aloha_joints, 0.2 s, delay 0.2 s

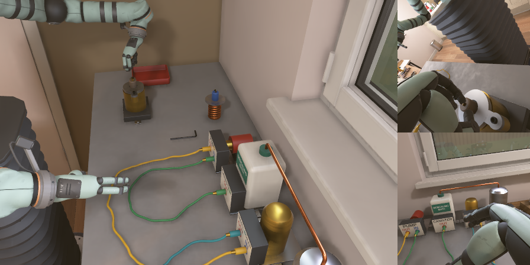R joints -13 39 1 138 50 -59 88, 383 -240 245, 36 70 -62, 89 -45 2, 81, tips 13 -10 103, 18 89 104, 3 90 105. L joints 44 52 -31 57 142 -127 -68, 462 376 160, 0 -1 -100, 46 89 -1, 7, tips 15 -25 90, 15 -53 92, 5 -37 62. Torso joints 310. Base. Camera 473 -740 751, 16 76 -63, 98 -20 1
[0.768, 0.915, -0.535, 0.996, 2.472, -2.213, -1.190, 0.09, 0.015, -0.025, 0.090, 0.015, -0.053, 0.092, 0.005, -0.037, 0.062, -0.236, 0.677, 0.017, 2.407, 0.870, -1.031, 1.528, 1.00, 0.013, -0.010, 0.103, 0.018, 0.089, 0.104, 0.003, 0.090, 0.105, 0.310, 0.000, 0.000, 0.000]

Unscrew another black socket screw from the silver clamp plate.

[0.914, 0.774, -0.651, 0.714, 2.452, -2.559, -1.539, 0.09, 0.015, -0.025, 0.090, 0.015, -0.053, 0.092, 0.005, -0.037, 0.062, -0.237, 0.677, 0.016, 2.407, 0.869, -1.029, 1.527, 1.00, 0.013, -0.010, 0.103, 0.018, 0.089, 0.104, 0.003, 0.090, 0.105, 0.310, 0.000, 0.000, 0.000]
